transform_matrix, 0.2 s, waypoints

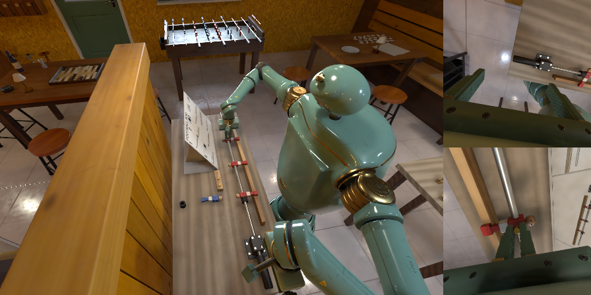R 329 -389 87, 0 0 -100, 100 -1 0, 11. L 358 359 334, 0 0 -100, 0 -100 0, 110. Base. Camera 506 453 926, -11 -67 -74, -99 17 -1
right matrix: 0.006 1.000 -0.002 0.329 1.000 -0.006 -0.003 -0.389 -0.003 -0.002 -1.000 0.087; gripper: 0.011
left matrix: 1.000 0.001 0.000 0.358 0.001 -1.000 0.000 0.359 0.000 0.000 -1.000 0.334; gripper: 0.110
base: 0.000 0.000 0.000

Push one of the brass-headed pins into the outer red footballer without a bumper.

right matrix: 0.004 1.000 0.000 0.329 1.000 -0.004 -0.002 -0.389 -0.002 0.000 -1.000 0.078; gripper: 0.000
left matrix: 1.000 0.001 0.000 0.359 0.001 -1.000 0.000 0.359 0.000 0.000 -1.000 0.334
